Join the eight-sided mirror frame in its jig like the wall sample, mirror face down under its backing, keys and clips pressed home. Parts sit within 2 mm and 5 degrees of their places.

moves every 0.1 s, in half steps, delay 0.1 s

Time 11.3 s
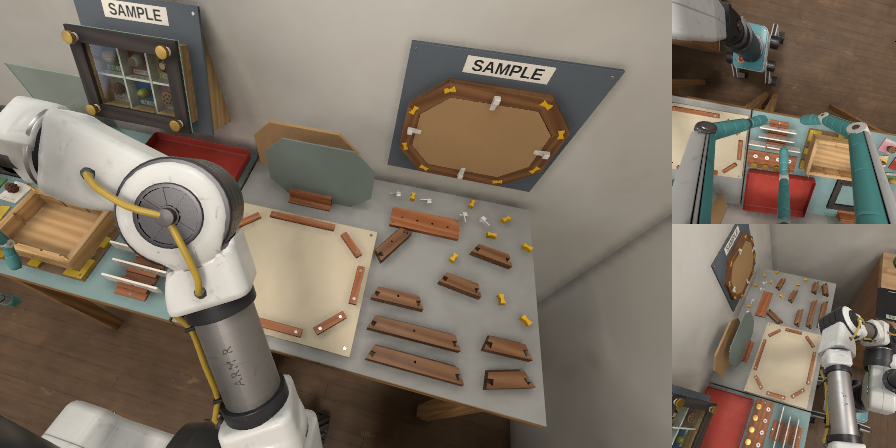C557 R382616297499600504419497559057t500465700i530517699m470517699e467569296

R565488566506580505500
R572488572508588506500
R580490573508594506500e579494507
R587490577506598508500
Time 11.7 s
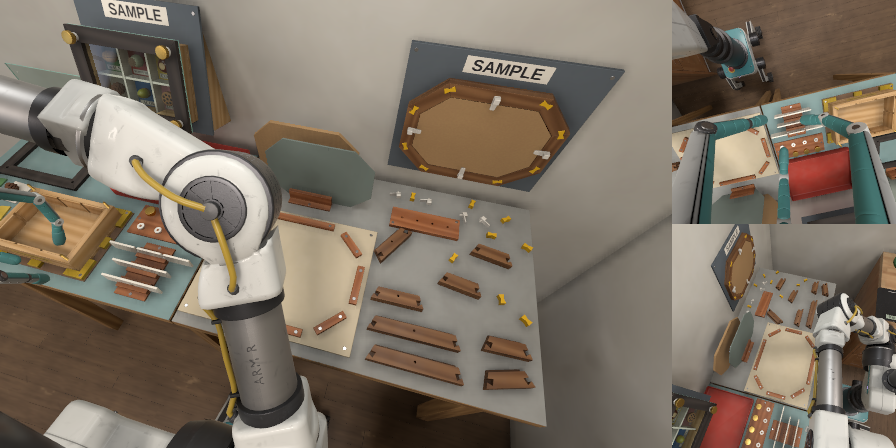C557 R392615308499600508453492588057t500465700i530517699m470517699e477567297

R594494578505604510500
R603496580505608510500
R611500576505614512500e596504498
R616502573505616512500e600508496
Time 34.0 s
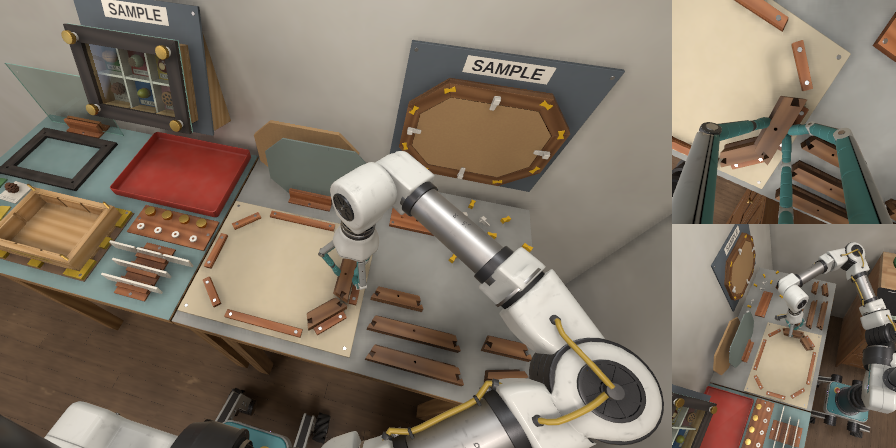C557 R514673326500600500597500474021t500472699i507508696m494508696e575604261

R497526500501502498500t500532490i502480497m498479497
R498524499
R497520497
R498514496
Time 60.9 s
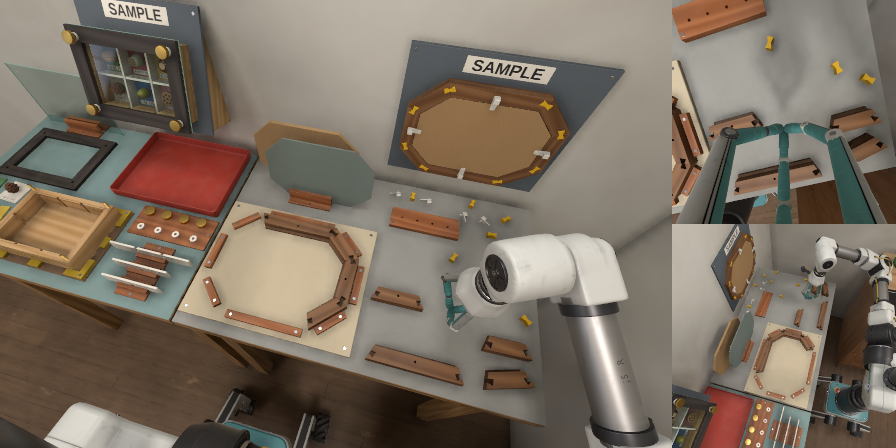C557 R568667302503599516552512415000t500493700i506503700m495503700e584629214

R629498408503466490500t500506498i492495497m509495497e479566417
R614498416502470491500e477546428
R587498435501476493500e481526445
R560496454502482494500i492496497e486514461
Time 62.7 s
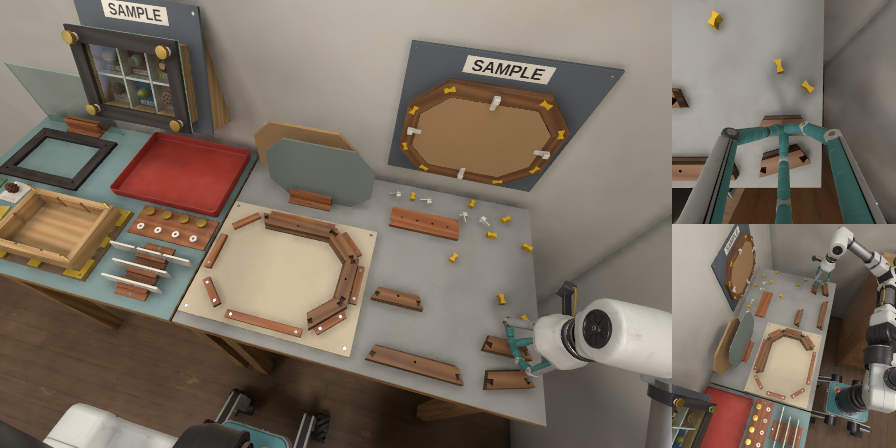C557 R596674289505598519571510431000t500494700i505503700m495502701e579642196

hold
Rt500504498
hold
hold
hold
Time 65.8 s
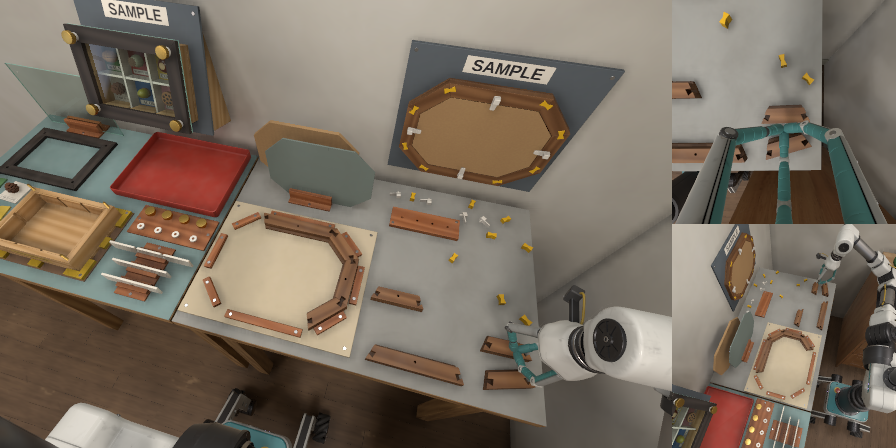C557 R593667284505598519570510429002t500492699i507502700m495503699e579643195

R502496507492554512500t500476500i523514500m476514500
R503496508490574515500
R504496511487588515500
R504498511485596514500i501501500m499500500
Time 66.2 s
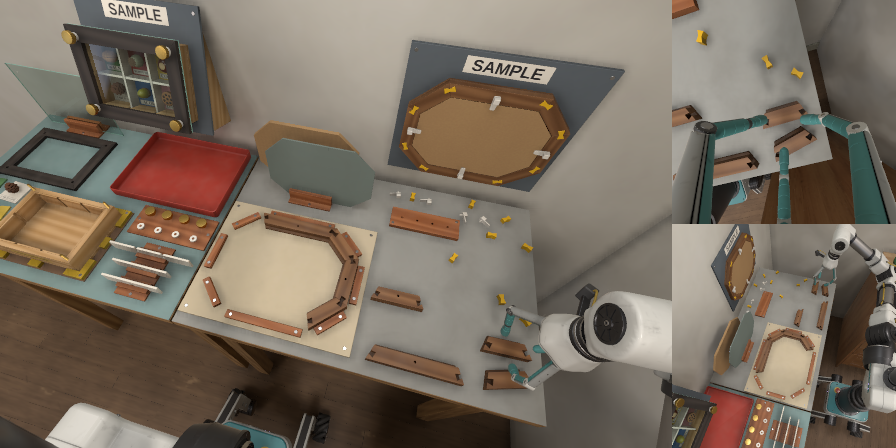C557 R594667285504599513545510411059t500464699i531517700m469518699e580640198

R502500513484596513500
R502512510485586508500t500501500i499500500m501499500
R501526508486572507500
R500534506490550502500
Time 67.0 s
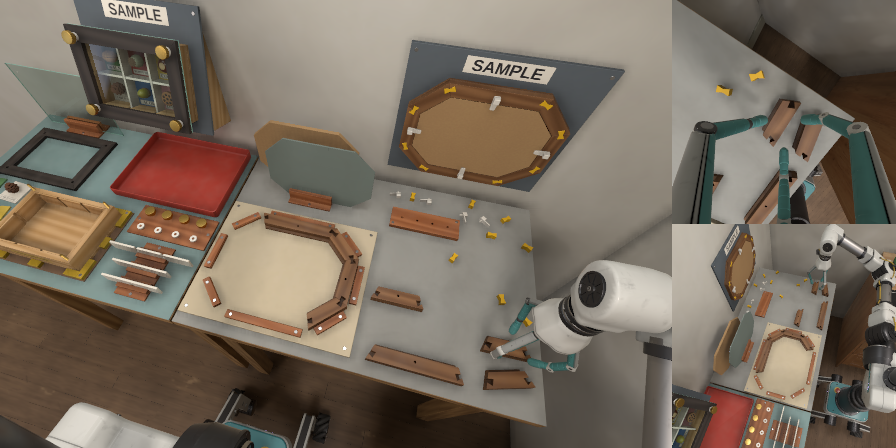C557 R595673286500600500478500402058t500465699i531518700m469518699e583635205

hold
hold
R496508499
R496518499
R496530499
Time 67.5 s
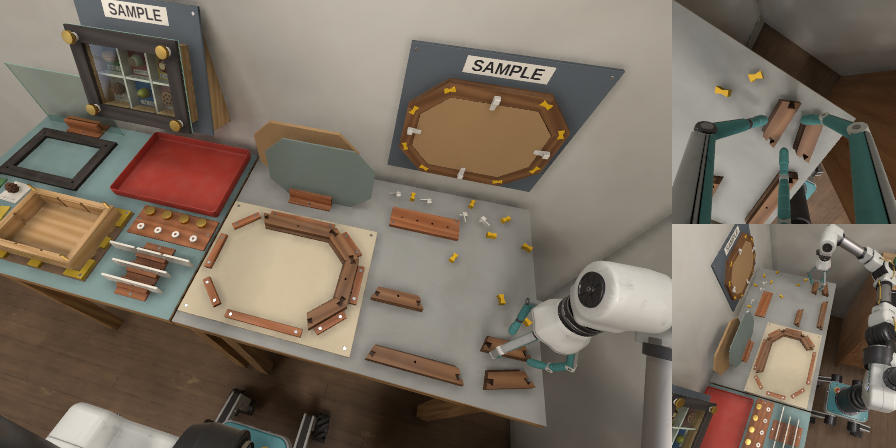C557 R595674287500600500477500403058t500465699i531518700m469518699e583635205

R497534500
R497530500
R498524499
hold
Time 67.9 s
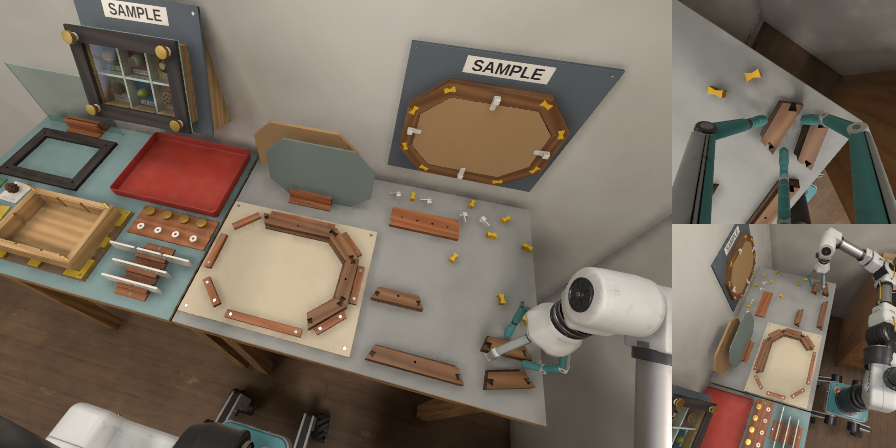C557 R595679287500600500477500403058t500465699i531518700m469518699e582636203

R497506497
hold
hold
hold
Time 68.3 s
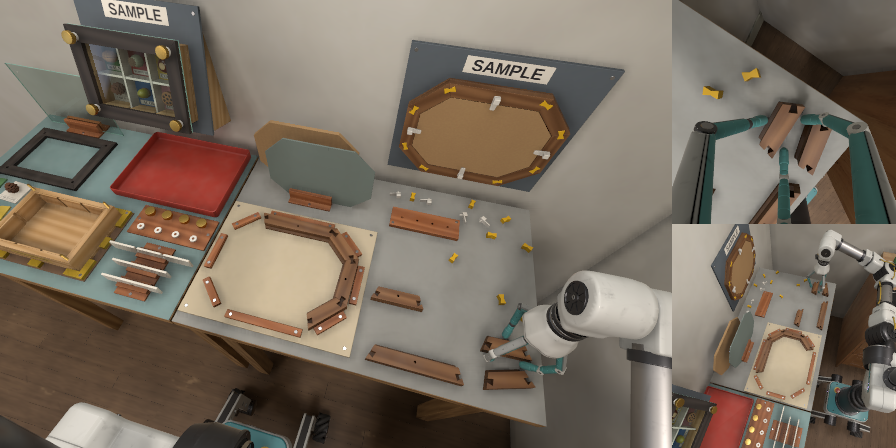C557 R595681287500600500477500403058t500465699i531518700m469518699e582636203

Rt500503500i497499500m502499500
Rt500508500i493496500m507496500
Rt500512500i490494500m510494500
Rt500512500i490494500m510494500
Rt500507500i490494500m510494500
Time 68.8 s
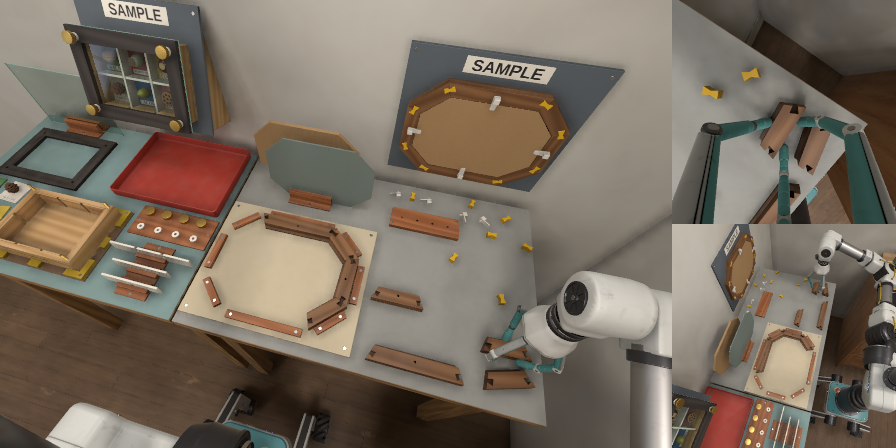C557 R595681287500600500477500403041t500474700i524514700m477514700e582636203

Rt500505498i495496498m505496498
Rt500515495i486489494m514489494
Rt500525491i478483489m522483489
Rt500527491i478482490m522482490
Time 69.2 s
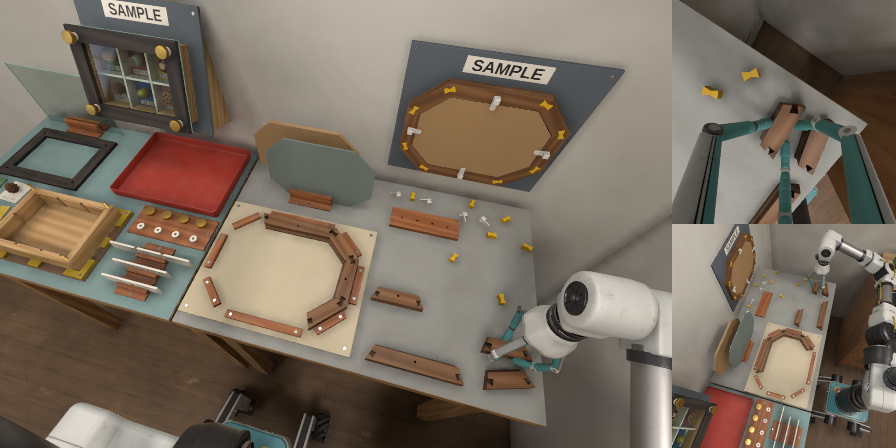C557 R595681287500600500477500403031t500475699i516512698m484512698e582636203

Rt500528491i479482491m521483491
R496494499t500527491i484483492m516483492
R488482505500494500500
R474466512500482500500i486483492
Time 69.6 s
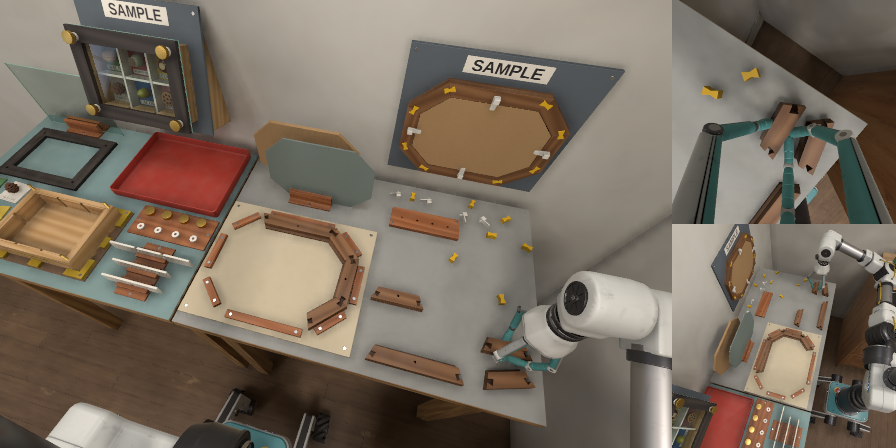C557 R595681286500600500477500403021t500475699i505512695m495512695e582636203

R448444527500462500500
R422430539500444500500
R396438554501424498500
R379456562500410500500
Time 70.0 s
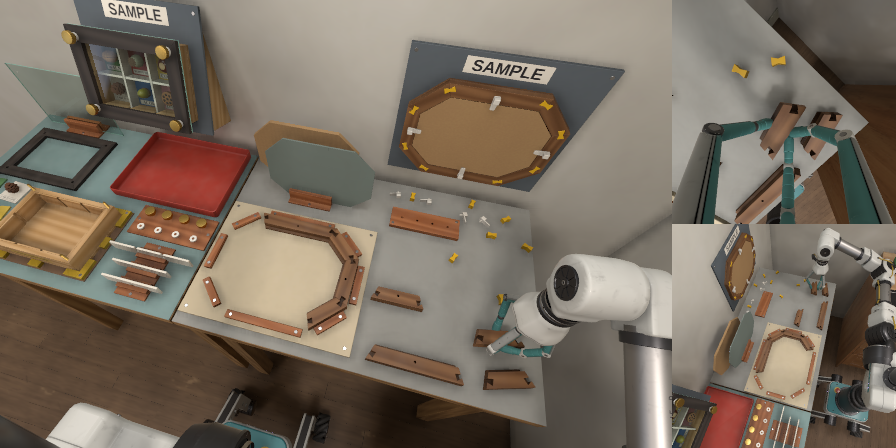C557 R587673291500600500498500400021t500475699i505512695m495512695e583634207

R369476567500402500500
R365488569500400500500e509466582
R364496570500398500500e505464586
R362496569499398502500e502460591
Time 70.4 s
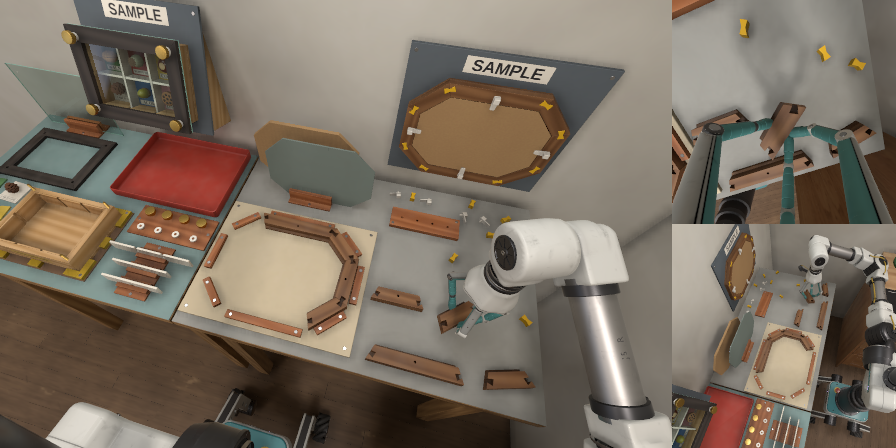C557 R567669302501600500549500413021t500475699i505512695m495512695e585628219

R364498570500398503500e495460598
R364498570500398503500e489458606
R363498568502398501500
R363496568502398501500
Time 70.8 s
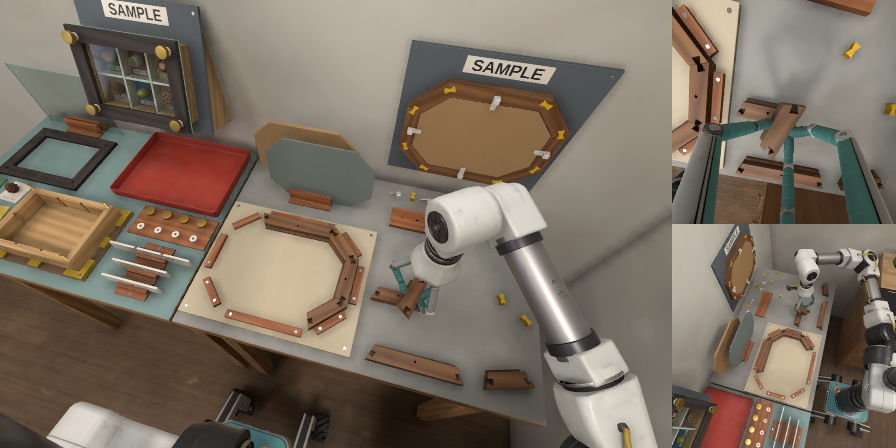C557 R546669314500600500588499453021t500475699i505512695m495512695e584621236

R363498568500398500500
R365498569500398500500
R364498570500398500500e453476626
R362498569500398503500e446478622
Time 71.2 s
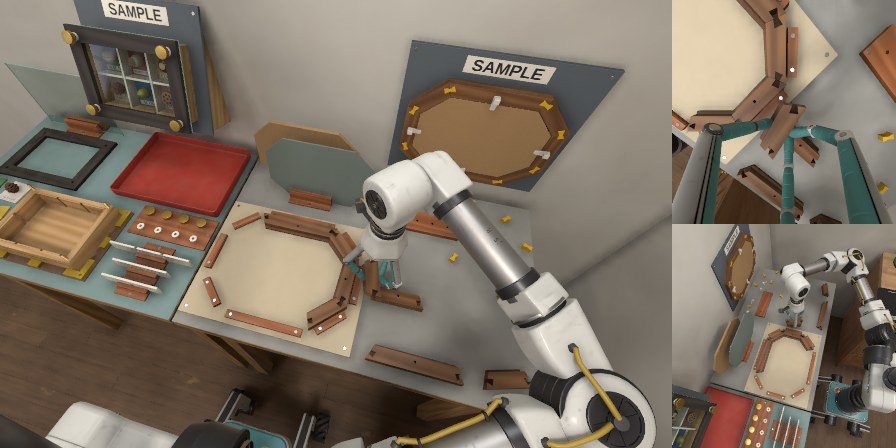C557 R525669325501600500600499508021t500475699i505512695m495512695e580615256

R362498569500398503500e436478621
R364498570502398501500
R365498569502398501500
R365498569500398500500
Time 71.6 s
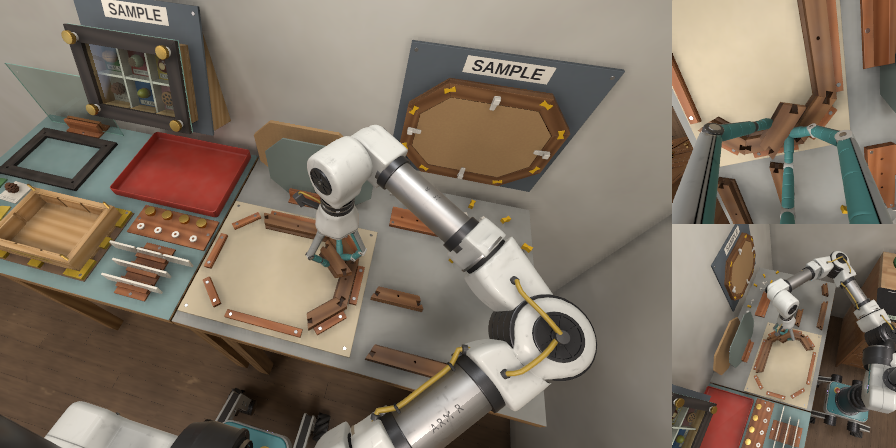C557 R503669337500600500580500560021t500475699i505512695m495512695e570611277

R365498569500398500500
R362498569500398500500e400498604
R362498569502398501500e393498598
R362498569502398501500
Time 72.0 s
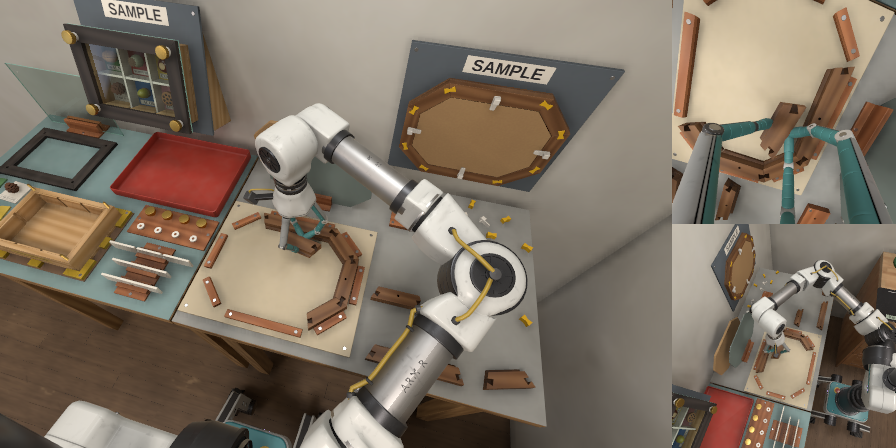C557 R482669348501600499536500593021t500475699i505512695m495512695e555610296

R365496569502398501500
R368498566502398501500
R380500561502408501500
R396504551502422501500
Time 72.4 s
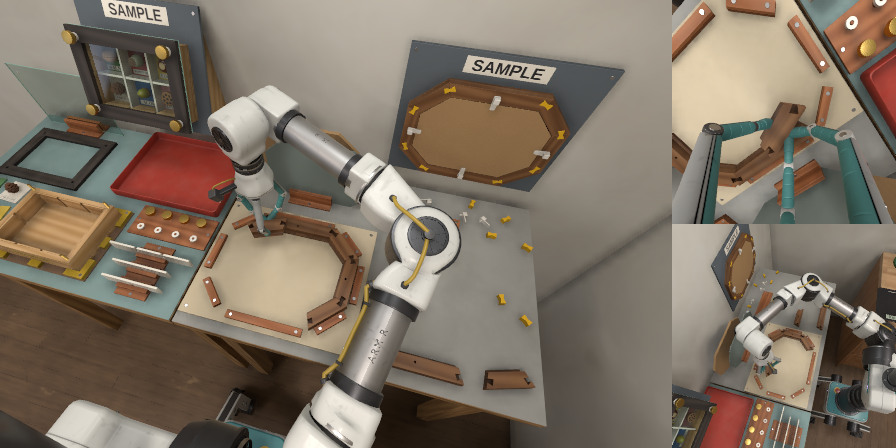C557 R461669360500600499481501598021t500475699i505512695m495512695e536610310

R425512536502444501500
R451518521503462500500
R475514510
R489508504
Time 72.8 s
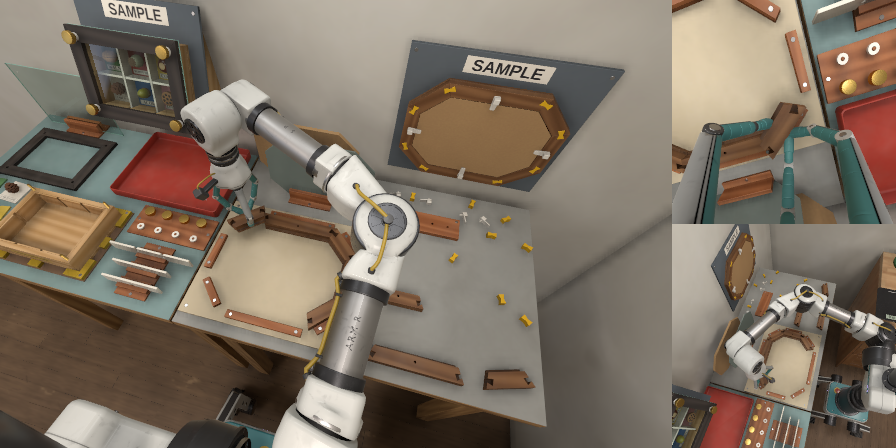C557 R449671366500600500452500588021t500475699i505512695m495512695e523612317

R494502500
hold
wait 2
R497502492500496500500
R496506483500494500500
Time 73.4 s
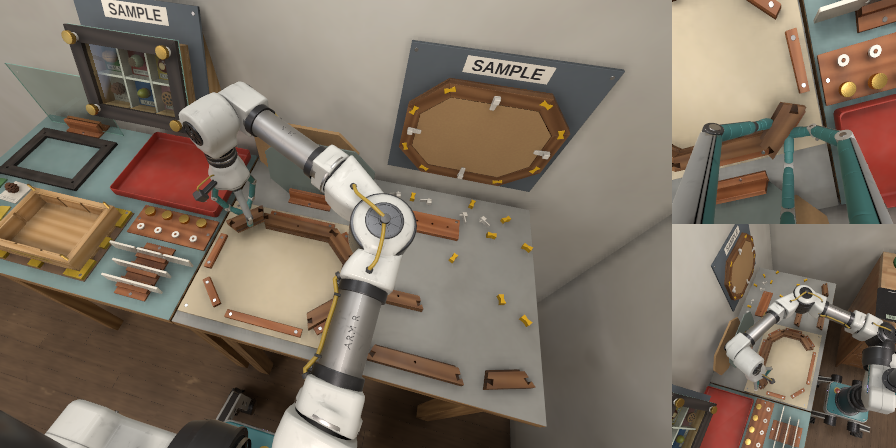C557 R449672366500600500450500587021t500475699i505512695m495512695e522613317

R496514483i487482492m513482492
R496520489
R497524495
R498526499
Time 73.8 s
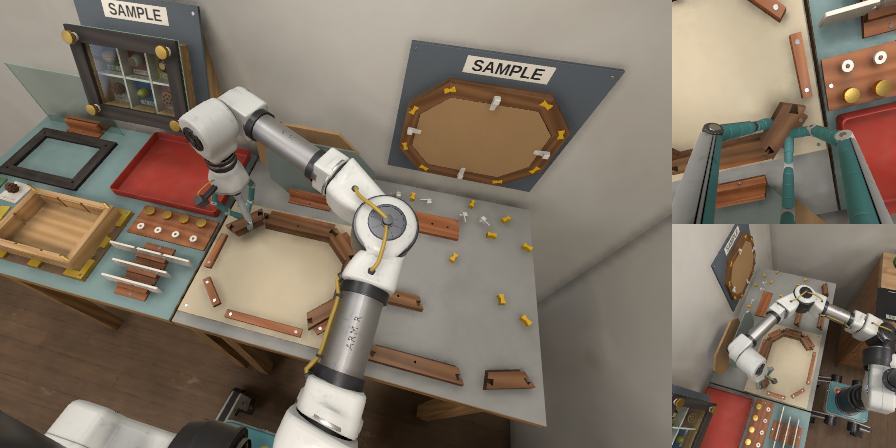C557 R448674364500600501448500585021t500475699i505512695m495512695e523614317

R498520499
R500516500
R499510502
R500506503
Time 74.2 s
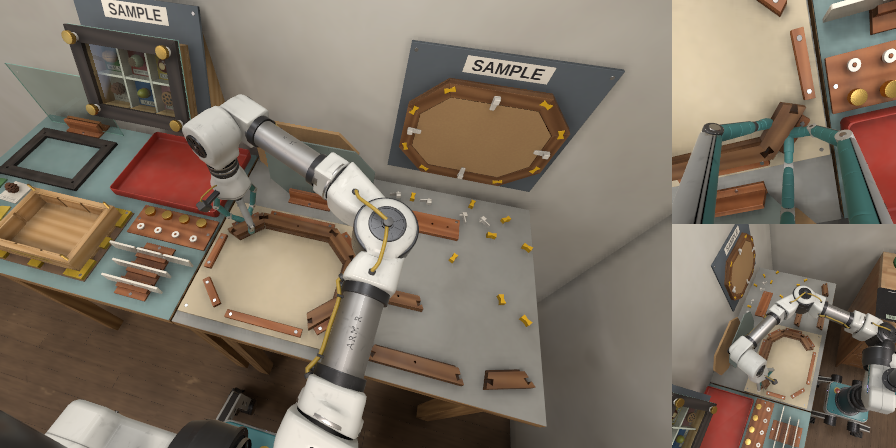C557 R449678364500600500448500585021t500475699i505512695m495512695e523616317

R499502504
hold
hold
hold
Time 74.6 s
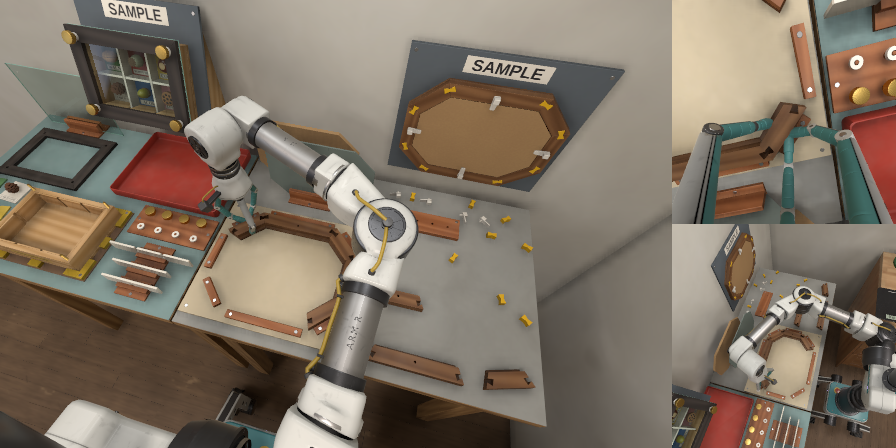C557 R449679365500600500448500585021t500475699i505512695m495512695e523616318

Rt500520494i489488494m511488494
Rt500507498i497495498m503495498
R497500500t500499500i501500500m499500500
Rt500499500i501501500m499501500
R498500499t500499500i502501500m498501500
Rt500499500i502501500m498501500
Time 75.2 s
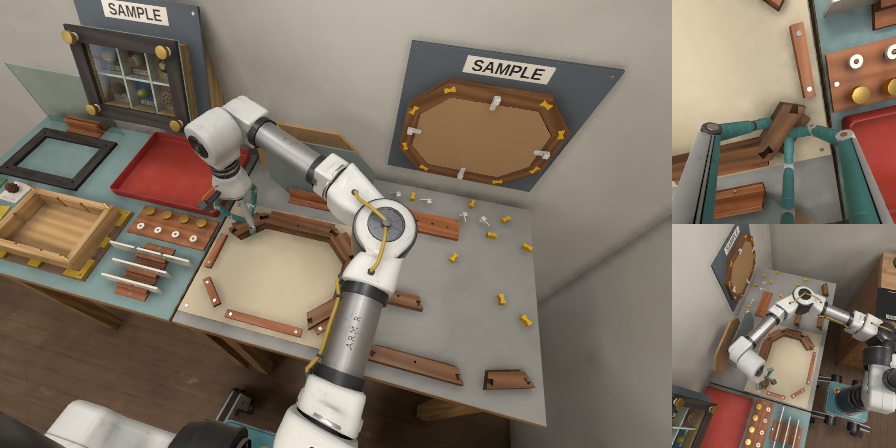C557 R449679365500600500448500585025t500472699i506513695m494513695e523616318

Rt500495500i509502501m491502501
Rt500488500i522506503m481505503
Rt500490500i526507503m481505503
Rt500496500i526506503m481504503
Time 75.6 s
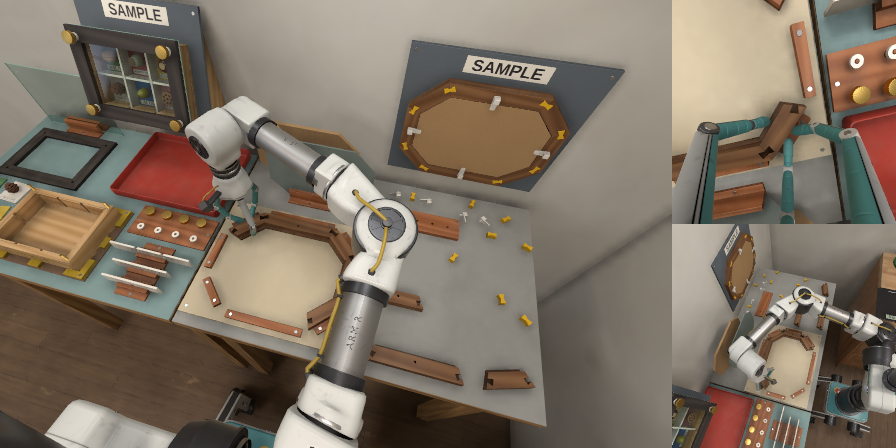C557 R449679365500600500448500585037t500467699i514515696m486515696e523616317

Rt500502500i520504502m485503502
Rt500503500i515502502m487502502
Ri509501502m490502502
Ri501500501m493501502
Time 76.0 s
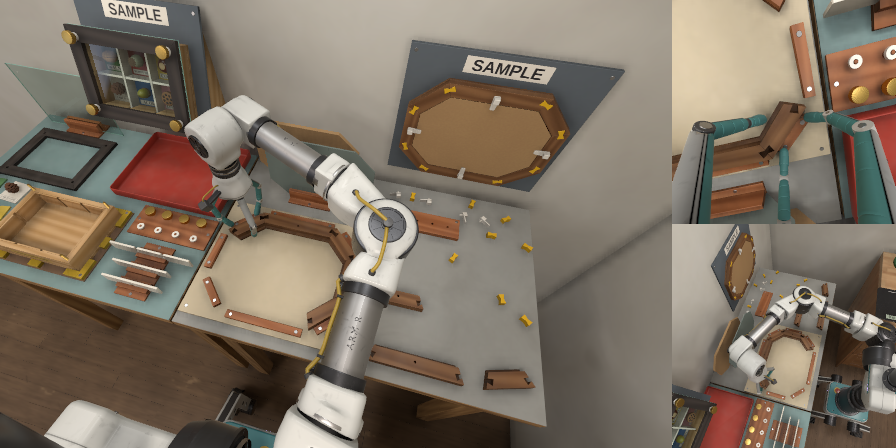C557 R449679365500600501448499585066t500463699i539520699m468518699e523616317

Ri490498500m494501502
Ri488497499
Rm495501502
Ri493498500m496501502
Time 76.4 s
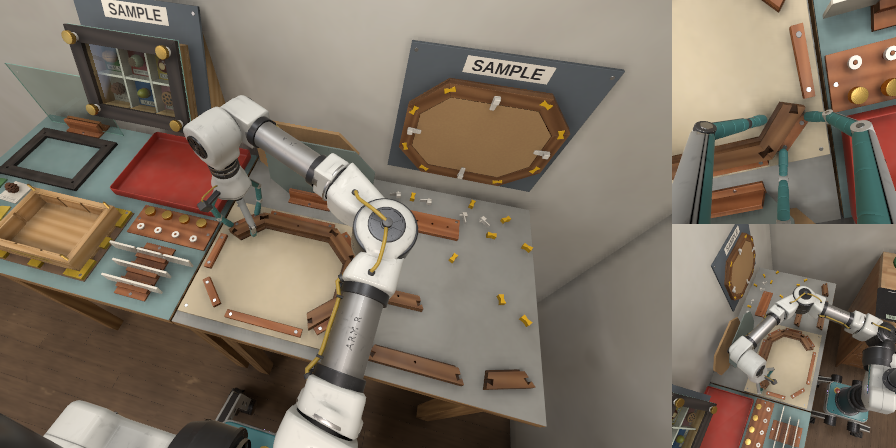C557 R448678365500600501447499585064t500464699i537519700m467518699e523616317

Ri492498500
Ri491498499m497502502
Ri490498499m498502502
Ri490497498
R502504501i489497498m499502501
R503494500i488497498m500502501
R507480498i487496498
R521460491497504500500i486496497m501502500e515478489
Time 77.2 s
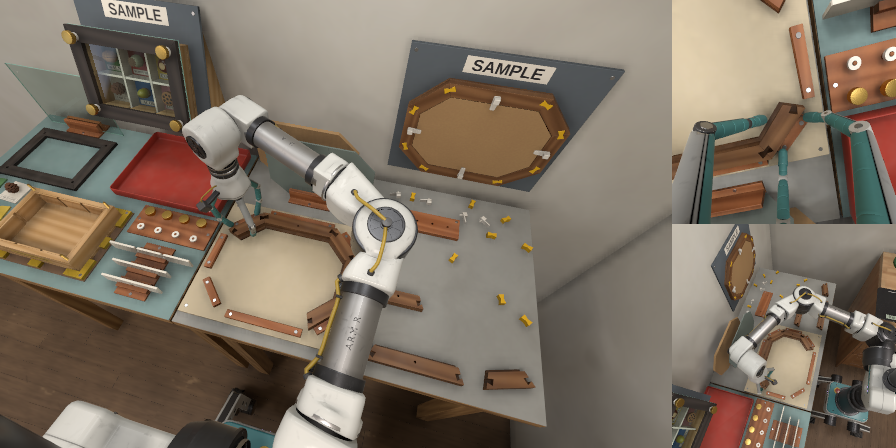C557 R448678365500600501447499585064t500464699i536519700m466518700e523616317

R537446479499510502500i497499500m502499499
R565452464500518500500i505502501m503498499
R592470450500524500500i507502501
R617486440498530499500
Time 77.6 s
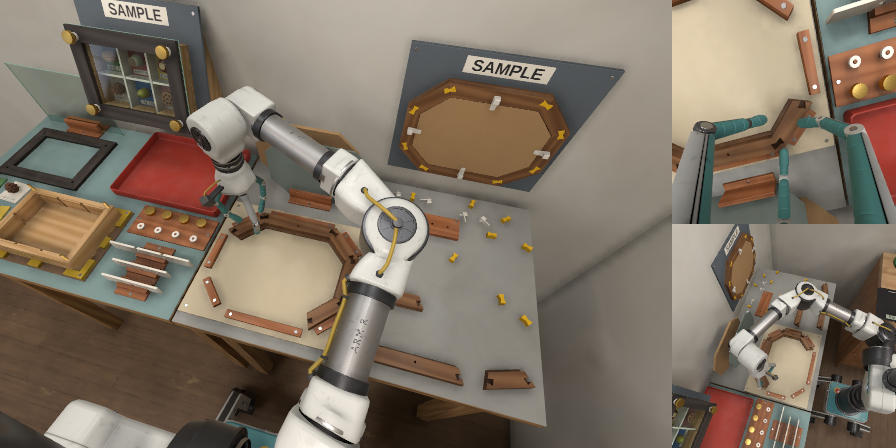C557 R454672363500600501451499587056t500464699i525516699m468518700e528612315

R632494431498532499500
R639496427498534499500
R643498425498536499500e623510402
R644498423498536499500e618512393
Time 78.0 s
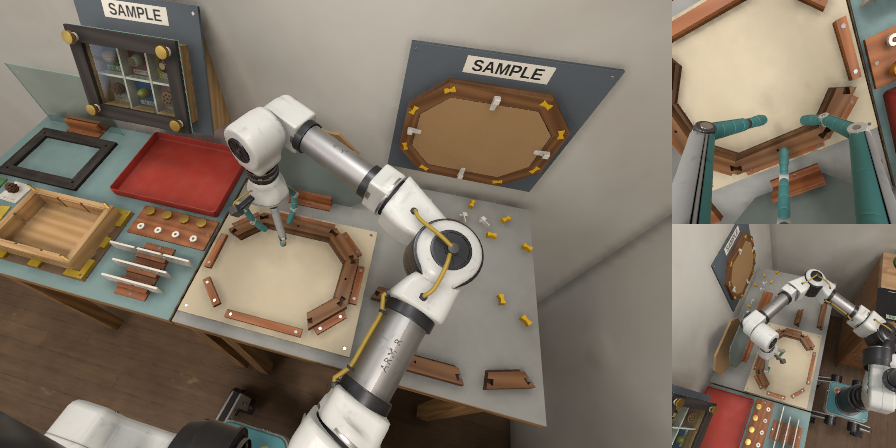C557 R474670353500600501466499594058t500464699i530518699m469518700e546613304

R644498423498536499500e611514385
R643498425498536499500e604518378
R643498425497536500500
R643498425498536499500
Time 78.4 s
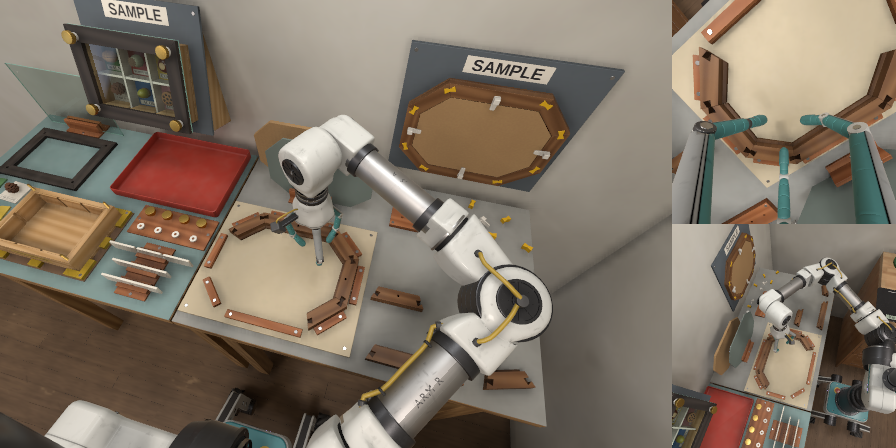C557 R497670341500600501486499599058t500464699i530518699m469518700e565614286

R643498425498536499500
R640498425500536500500
R638498428498536499500e556528364
R622500434498532499500e543524376
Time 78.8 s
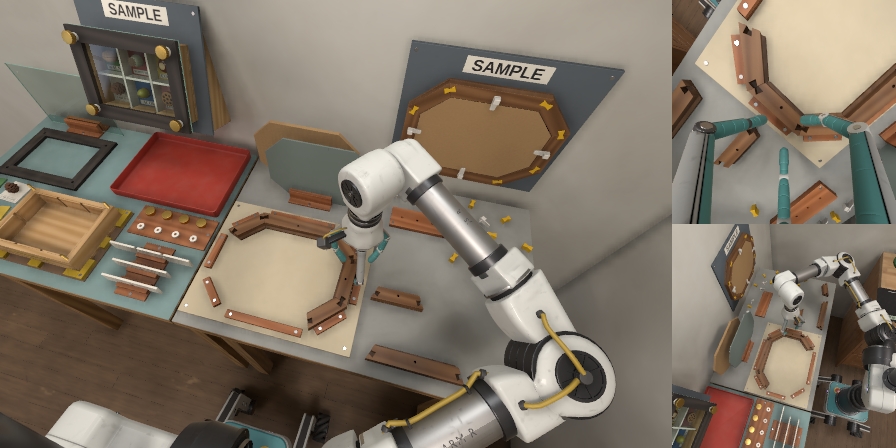C557 R520670329500600501506499600058t500464699i530518699m469518700e578619264

R602504445498526499500
R571512460498518499500
R545518475498512499500
R522514487
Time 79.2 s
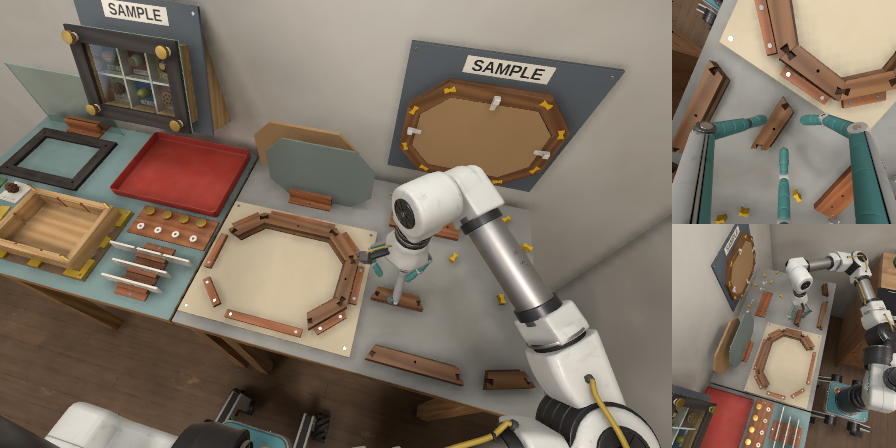C557 R538671320499600500521500598058t500464699i530518699m469518700e583622247

hold
hold
hold
hold
R496508499
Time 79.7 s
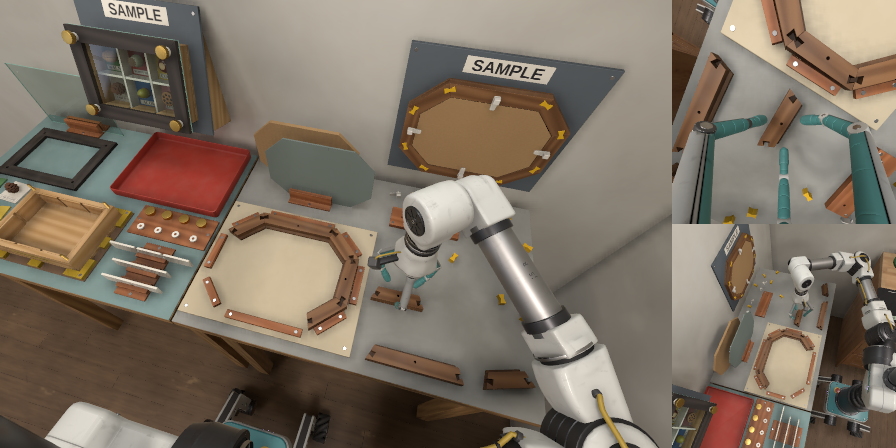C557 R541673318500600500524500597058t500464699i530518699m469518700e584623244

R496520499500502500500
R497530500
R498534499
R498530499
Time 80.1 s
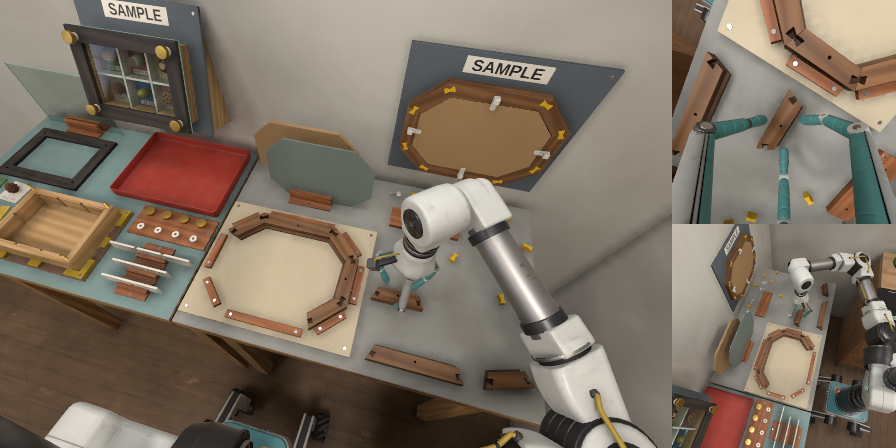C557 R541676318500600500525501597058t500464699i530518699m469518700e584624244

R497524500
hold
hold
R497500497
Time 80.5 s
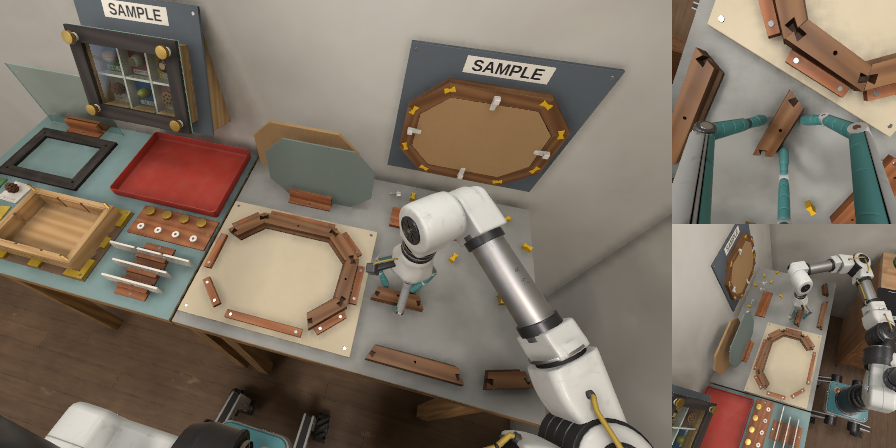C557 R541681318500600499525501597058t500464699i530518699m469518700e584626243

hold
hold
hold
Rt500503500i498499500m503498499
Rt500508500i494496500m508495499
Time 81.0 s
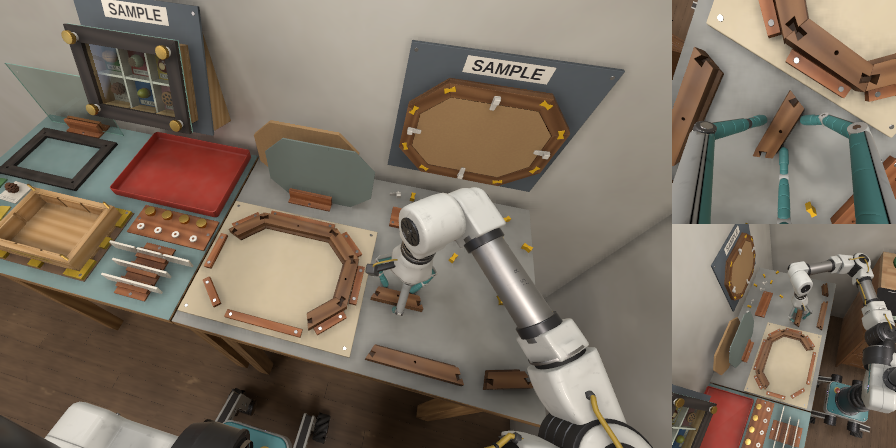C557 R541681318500600500525500597058t500464699i530518699m469518700e584626243

Rt500512500i490494501m511494500
Rt500512500i491494500m510494500
Rt500512500i490494500m510494500
Rt500505498i495496498m505496498
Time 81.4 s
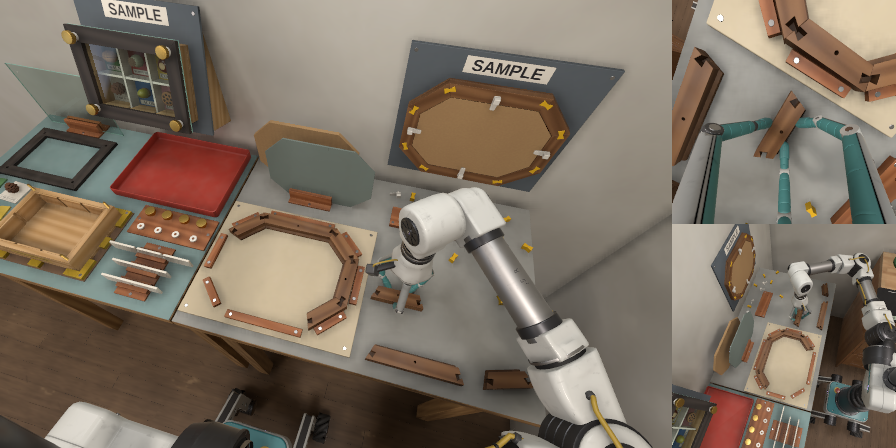C557 R541681318500600500525500597038t500474700i522513700m479513700e584626243

Rt500514495i486489494m514489494
Rt500523491i477483489m523482489
Rt500526491i477482490m523481489
Rt500529490i484482492m517480491
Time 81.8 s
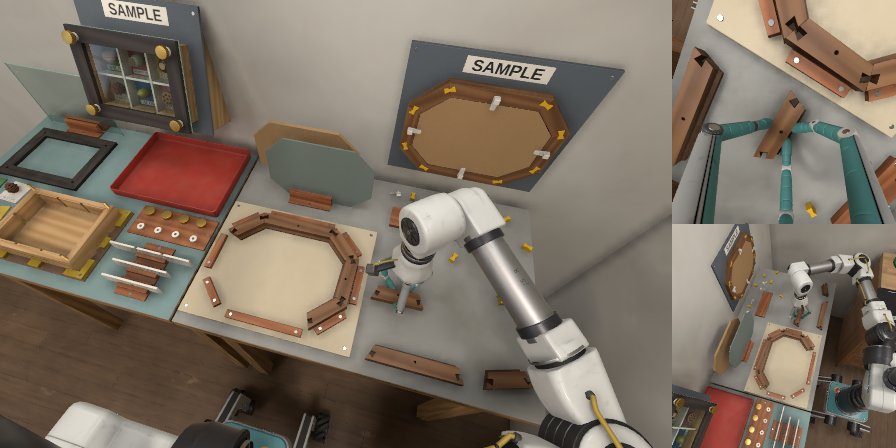C557 R541681318500600500525500597024t500474699i510512696m491512696e584626243

R498494499t500527491i493481495m508480494
R497484500i495480495m506479494
R494470500501502498500i496479495m505478494
R479448503501508498500i497479496m504478495
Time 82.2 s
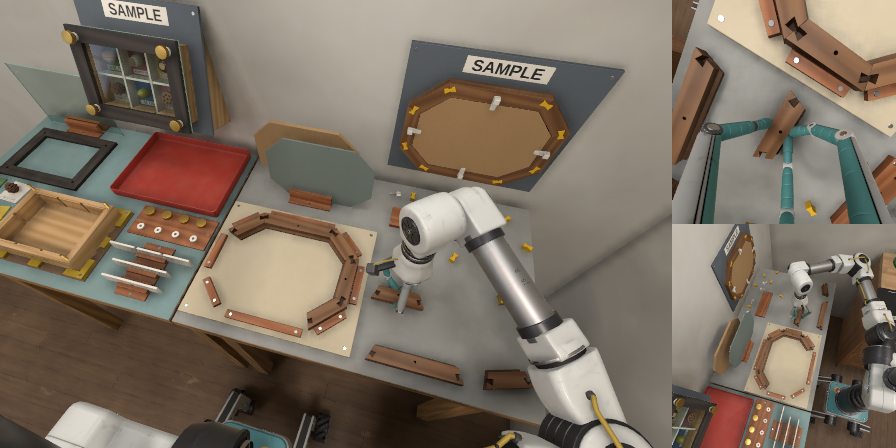C557 R541680318500600500525500597021t500474699i506511695m494511696e584626243

R459432507500516500500i499479496m503478495
R426438516500530500500t500529491m502478496e485464555
R395454524500544500500i500479496m500478496
R368474532500558500500
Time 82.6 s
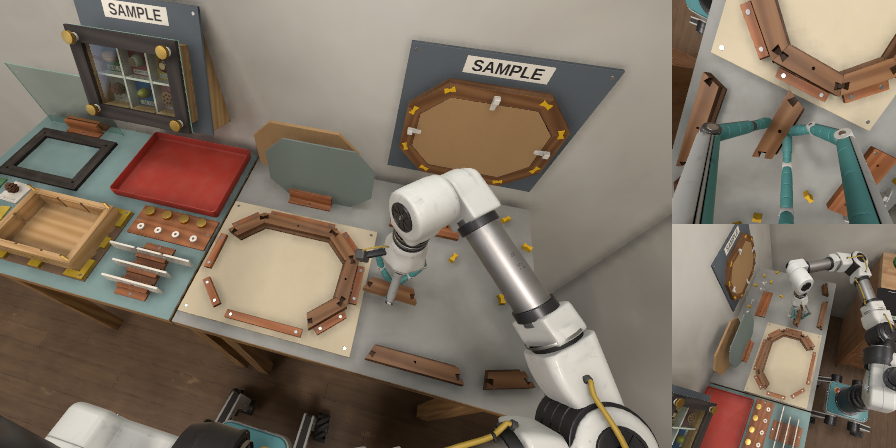C557 R534671320500600500535500594021t500472699i507509696m494509696e583622248

R350488535500566500500t500530490i502479496m498477495
R338494538500570500500e444462621
R336496539500572500500e436462621
R334496537500572500500e422458623
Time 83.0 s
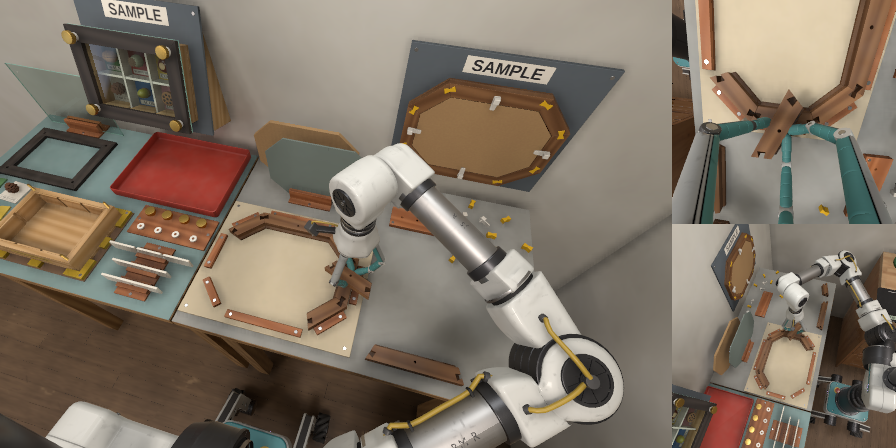C557 R511669326500600500565500576021t500471699i508508696m494508696e576616266

R336498539502574501500m498479496e413460618
R336498539502574501500
R334498537502574501500
R334498537502574501500
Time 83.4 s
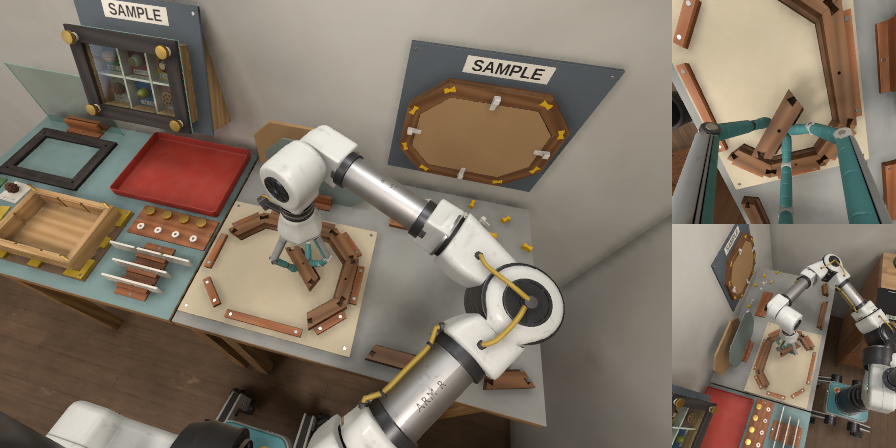C557 R485669333501600500589500545021t500471699i508508696m494508696e562609286

R334498537502572501500e380470595
R336498539502572501500e372468585
R340500537502570501500e371470574
R356502533502564501500e380478561
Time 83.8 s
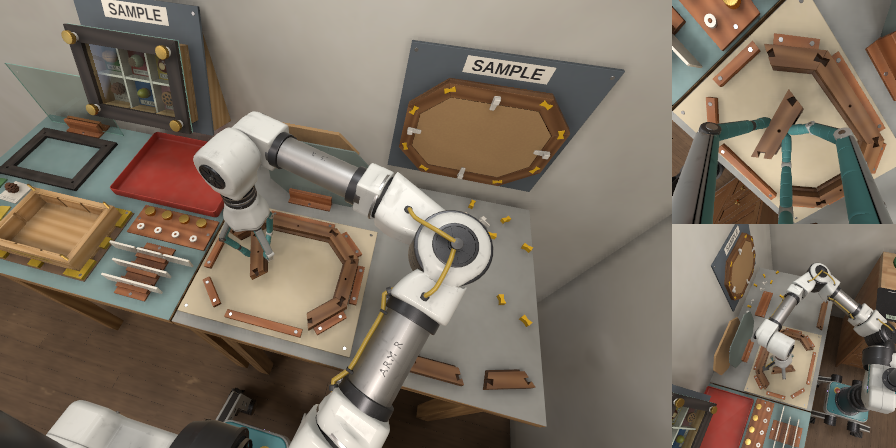C557 R460669340501600499600499507021t500471699i508508696m494508696e543603303

R379504528502554501500e397486546
R413512518502538501500
R444518510502524501500
R472516505
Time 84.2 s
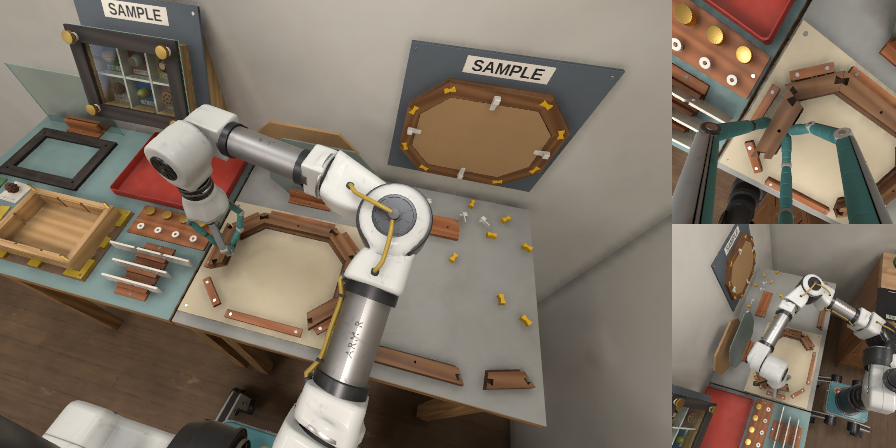C557 R441670344500600499598499478021t500471699i508508696m494508696e525599312

R487508502502506501500t500532490i502480497m498479497
hold
hold
hold
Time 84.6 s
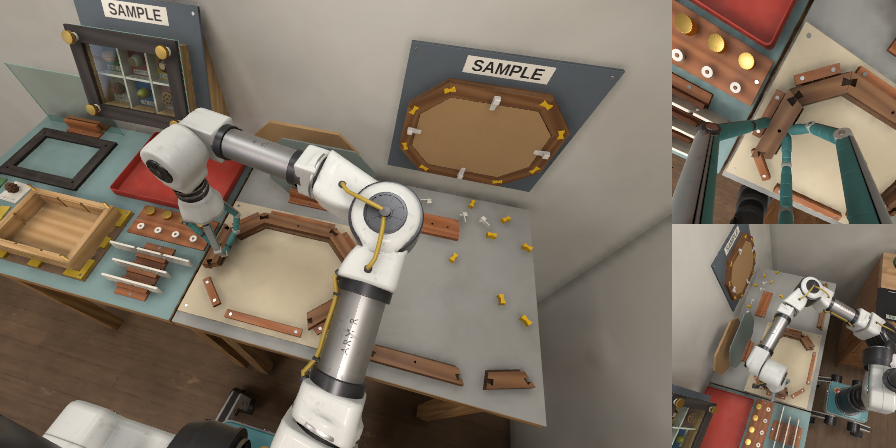C557 R439672345500600500597500475021t500472699i508508696m494508696e522600313

hold
R500500494500502500500
R502506491
R504514493
R502522494500502500500
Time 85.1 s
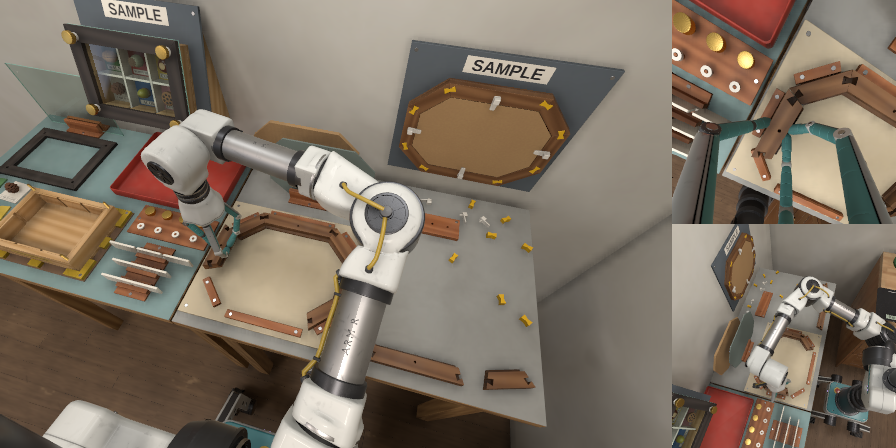C557 R439673344500600500597500474021t500472699i508508696m494508696e522600313

R500526497
R500526497
R498520499
R497516500
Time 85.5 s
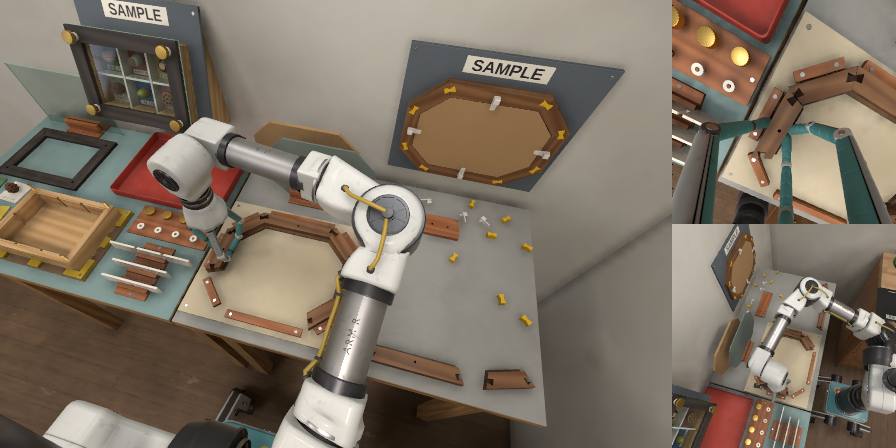C557 R440677344500600500596500473021t500472699i508508696m494508696e523602313

R495510503
hold
R496502505
R497504503
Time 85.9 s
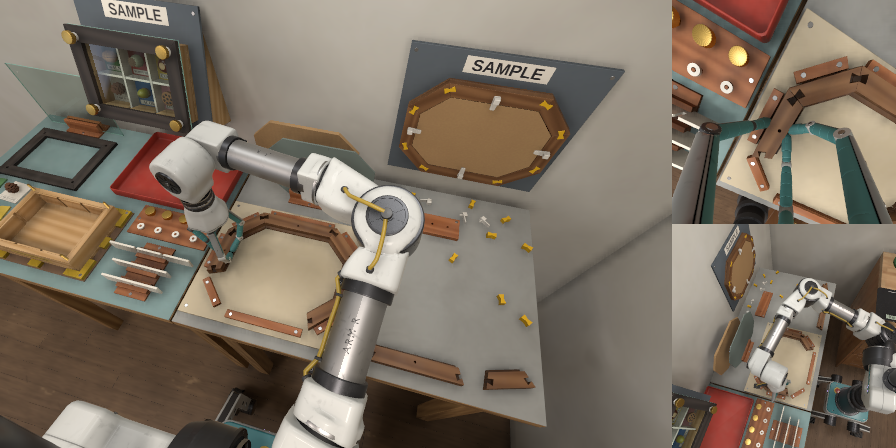C557 R439678344499600500596501473021t500472699i508508697m494509697e523603314

hold
hold
R498498499
hold
hold
